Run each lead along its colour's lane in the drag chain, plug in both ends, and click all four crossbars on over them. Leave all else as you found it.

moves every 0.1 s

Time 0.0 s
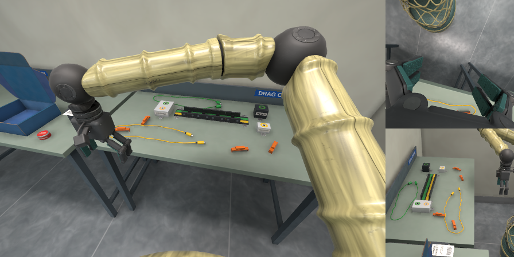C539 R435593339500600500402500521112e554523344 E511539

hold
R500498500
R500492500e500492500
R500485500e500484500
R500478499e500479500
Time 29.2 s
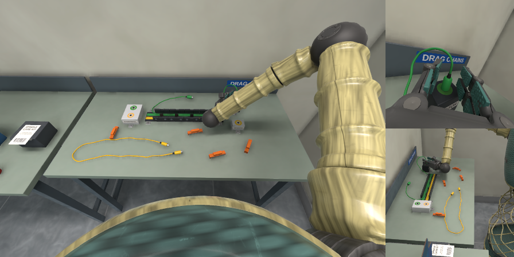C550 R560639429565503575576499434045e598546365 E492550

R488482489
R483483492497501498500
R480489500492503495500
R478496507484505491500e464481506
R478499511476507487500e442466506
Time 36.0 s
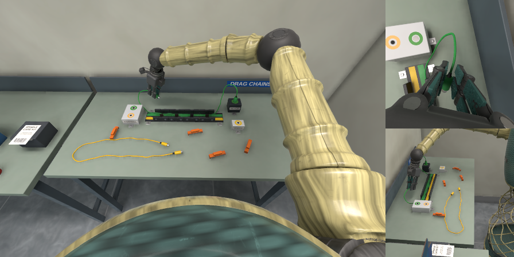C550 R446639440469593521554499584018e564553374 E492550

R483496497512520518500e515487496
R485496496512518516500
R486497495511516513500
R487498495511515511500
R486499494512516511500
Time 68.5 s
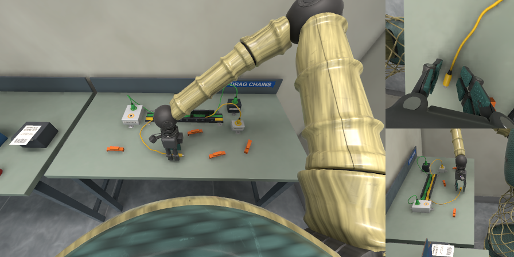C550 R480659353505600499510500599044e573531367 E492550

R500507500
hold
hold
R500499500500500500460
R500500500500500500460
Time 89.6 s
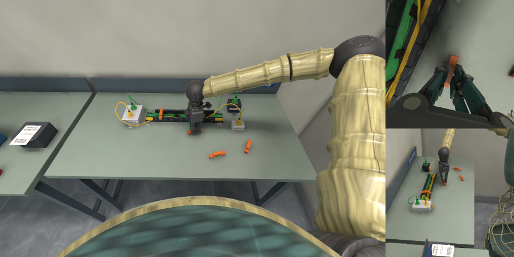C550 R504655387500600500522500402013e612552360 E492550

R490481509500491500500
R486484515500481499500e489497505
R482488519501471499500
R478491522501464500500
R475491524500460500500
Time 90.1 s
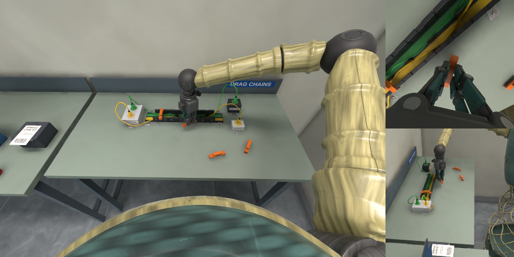C550 R496647395500600500559500420013e605550363 E492550

R475490525500459500500
R476490526501459500500e475505510
R478493525501461500500e478508509
R480496523500465501500
R482501521500473501500
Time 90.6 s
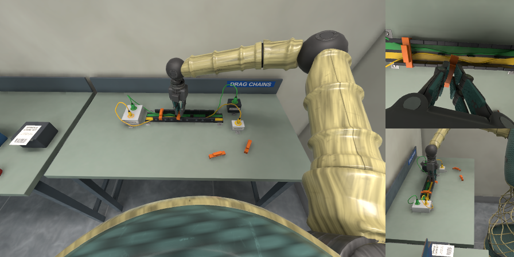C550 R484643409501600499598499479013e592553368 E492550

R484505519501481501500
R488507515501490501500
R491506510
R495503505
hold
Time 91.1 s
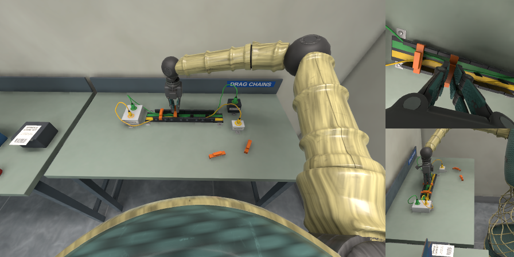C550 R478645416499600500600501497013e585556371 E492550

hold
hold
R501504499
R501508498500500501500
R501510498
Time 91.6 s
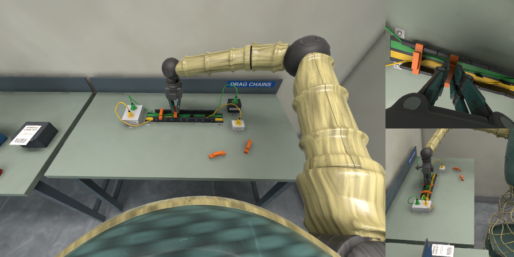C550 R479647416499600500600501497013e586557371 E492550

R501510499500500502500
R500509500
R500508500
R501506500
R502504499
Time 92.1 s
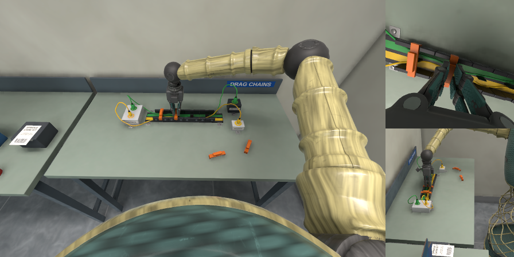C550 R479651416497600500600503497014e586559371 E492550

R503505499500500499500
hold
R502503499500500498500
R501504499500500497500
R500508499
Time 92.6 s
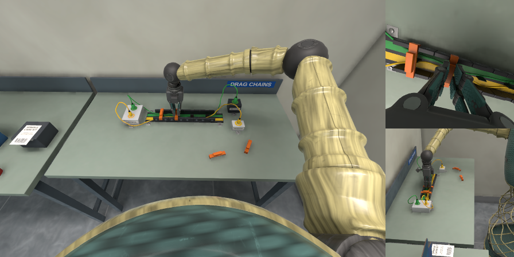C550 R479652416499600500600501497013e585559371 E492550

R499513499
R500514499
hold
R501507499
R501499499
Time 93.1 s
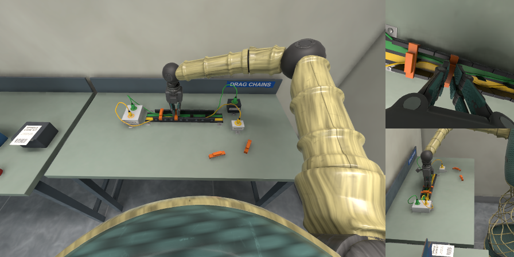C549 R479652416500600500600500497013e584559372 E492550

R500497499
R500497499
hold
hold
R500497499500500500523
hold
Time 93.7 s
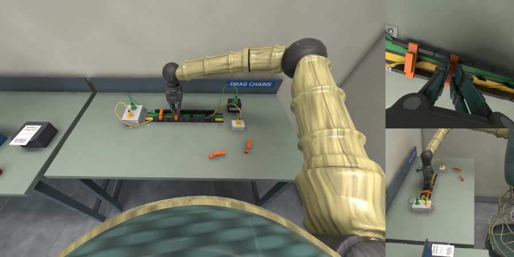C550 R479652415500600500600500497014e585558371 E492550

hold
hold
hold
hold
R500497500
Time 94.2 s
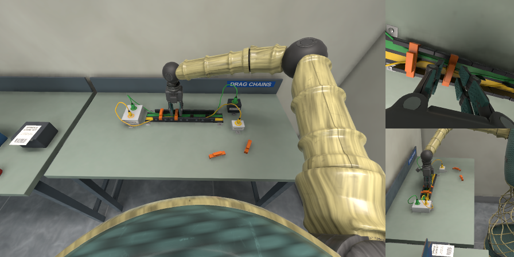C550 R479651415500600500600500497037e585558371 E492550

R500491500
R501482498e505494498
R504474494
R510474487500503500500
R519481477500509499500
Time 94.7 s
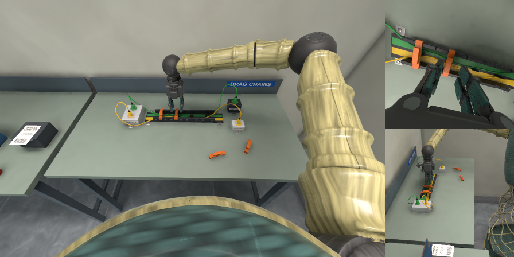C550 R481641413500600500600500495037e589553369 E492550

R526490468499516499500
R531494462499522499500
R534496458499527499500e537491484
R535496457499528499500e539491482
R535496456499528499500e538492481
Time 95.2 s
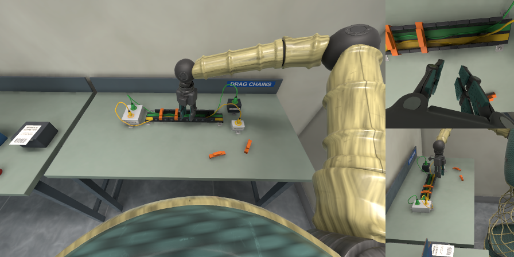C550 R497638392502600500590498456037e607547361 E492550

R535496456500529499500e538493479
R535498456500529499500
R535501457499529500500
R535504457499528500500
R534508458500528500500e536506476
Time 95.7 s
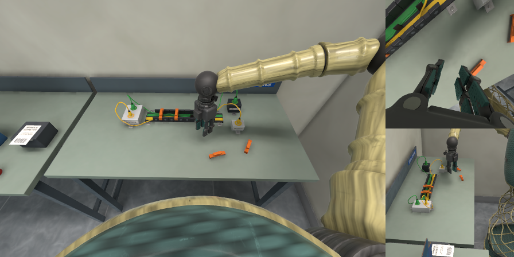C550 R516637369501600500555499417037e628544349 E492550

R531510461500525501500
R527512466499519501500
R521510474499513500500
R513507482
R507504490500502500500
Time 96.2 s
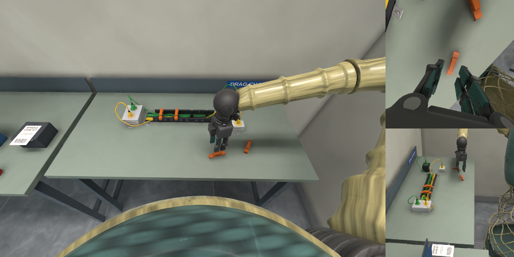C550 R529643353500600500527500404037e642548338 E492550

hold
R500500499
hold
hold
R500504500
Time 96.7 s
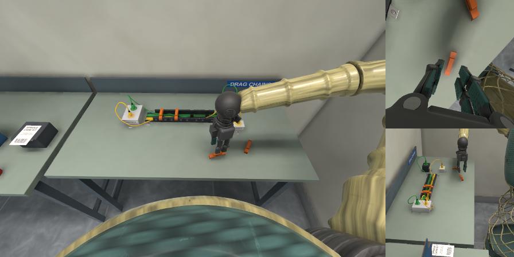C550 R529643352500600500527500404037e643549337 E492550

R501509500
R501516499
R501522499
R500524500e496514506
R500521500e497513505
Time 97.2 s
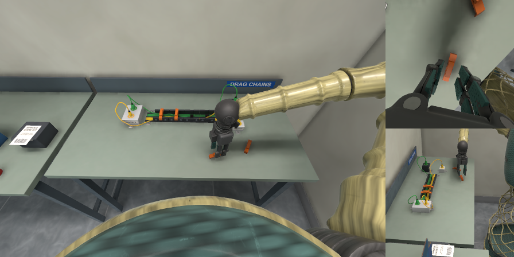C550 R530652352500600500527500404037e642553339 E492550

R500515500e498510503
R500510500500500500500
hold
hold
R500500499500500500464
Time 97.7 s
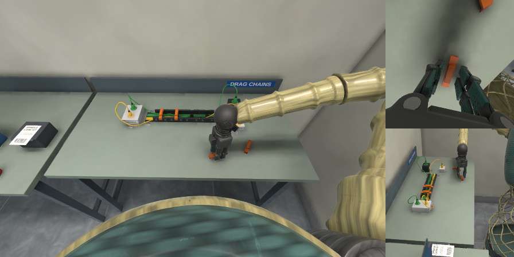C550 R530657352500600500527500404037e641556340 E492550

hold
hold
hold
hold
hold
R499494501
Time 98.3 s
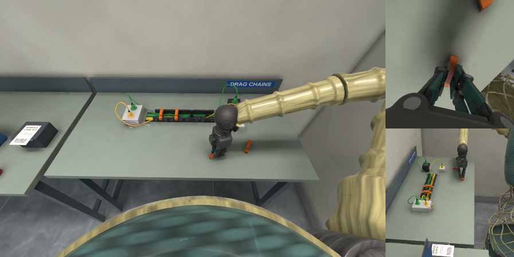C550 R530657352500600500527500404013e641556340 E492550

R498487503
R495481510500498500500
R491480519500495499500
R487484530500487498500
R483490539500478498500
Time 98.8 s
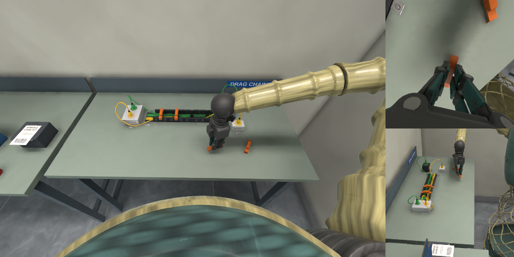C550 R527649360501600500536499407013e638550343 E492550

R480494545500471498500e474495520
R479494548500468499500e473498520
R478494550500467500500e472498519
R478493550500466500500e473499518
R477493549500466500500e472502518
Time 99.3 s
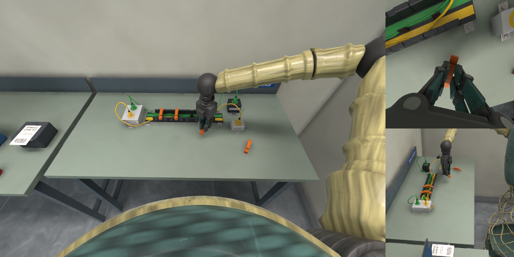C550 R516645386503600499581497442013e623549353 E492550

R476494548500467501500
R476495544500469502500
R477495540501472502500
R479501534501479502500
R481506529501487502500
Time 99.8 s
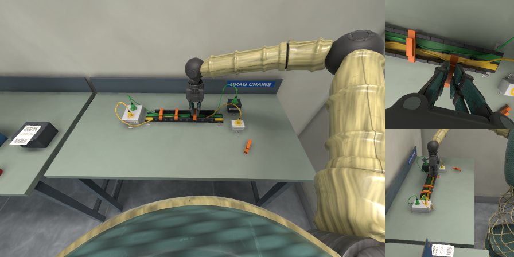C550 R504643408501600499600499491013e608551362 E492550

R486508522501493501500
R491506514
R496504505
R499501501
hold
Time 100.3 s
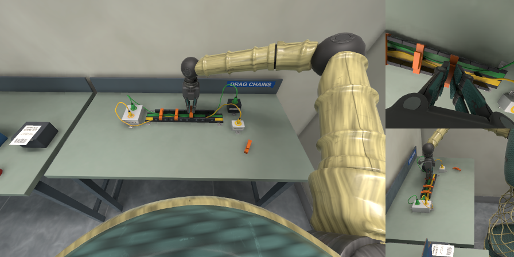C550 R500646415500600500600500497013e602553365 E492550

hold
R501504499500501501500
R502508499500501502500
R503510499500500502500
R501509500500500502500
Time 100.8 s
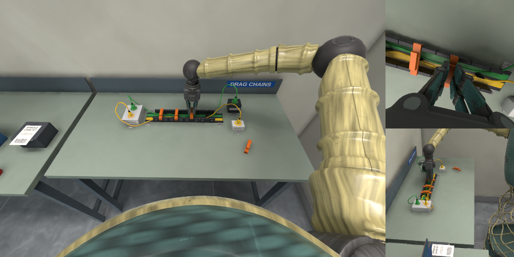C550 R500649415498600500600502497013e604555364 E492550

R500508500e503509500
R500508499
R501506499
R502505499
R503504499
